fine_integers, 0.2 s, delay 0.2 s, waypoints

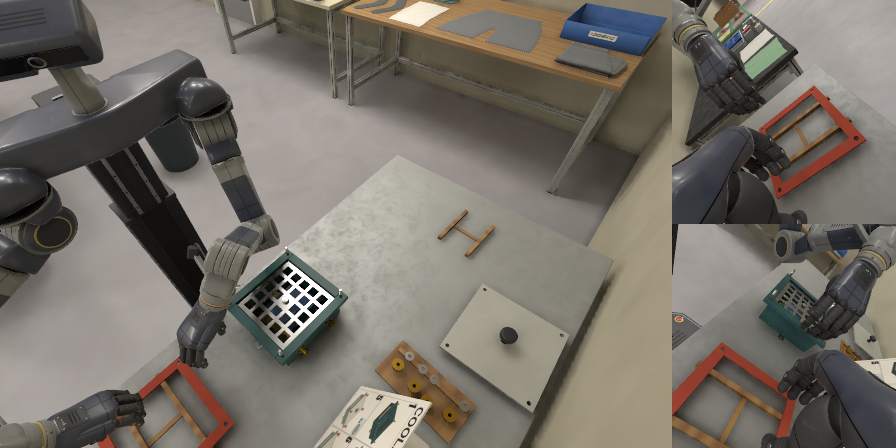R 412 -330 183, 0 0 -100, 0 100 0, 46, tips 15 16 124, 21 78 125, 4 77 125, -13 79 121, -28 80 109. L 411 -120 181, 0 0 -100, 0 100 0, 47, tips 15 -15 124, 21 -77 125, 4 -78 125, -13 -78 122, -28 -80 109. Base. Camera 848 -122 916, -47 45 -76, 73 68 -5
41201,-32985,18289,-33,31382,12,4630,1490,1629,12444,2104,7771,12540,396,7748,12548,-1254,7860,12141,-2759,8032,10913,41142,-11954,18058,39,31399,-13,4722,1522,-1540,12447,2149,-7729,12549,390,-7794,12547,-1265,-7840,12157,-2789,-7996,10895,0,0,0

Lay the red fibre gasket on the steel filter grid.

41198,-32917,18313,-32,31382,-4,4641,1498,1586,12442,2108,7879,12537,391,7804,12548,-1258,7819,12137,-2753,8016,10914,41161,-11856,18030,-49,31406,36,4731,1537,-1558,12447,2145,-7734,12546,393,-7799,12543,-1262,-7850,12156,-2774,-7972,10882,10,-6159,18
